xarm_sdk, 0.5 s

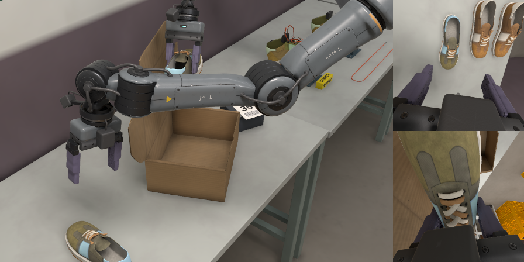R 501 86 356, 8 42 -90, -98 18 0, 59. L 676 428 288, 14 15 -98, 70 68 20, 88. Base. Camera 437 1156 930, 2 -81 -59, -100 -2 0
right.set_servo_cartesian([500.7, 85.9, 355.6, 180.0, 25.2, -100.3])
right.set_gripper_position(535)
left.set_servo_cartesian([675.5, 427.8, 288.2, 168.2, -0.2, 134.3])
left.set_gripper_position(796)
base.move(0.0, 0.0, 0.0)

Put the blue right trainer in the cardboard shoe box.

right.set_servo_cartesian([500.9, 86.3, 355.5, 179.9, 25.1, -100.3])
right.set_gripper_position(449)
left.set_servo_cartesian([676.5, 428.8, 288.7, 168.9, -0.2, 135.3])
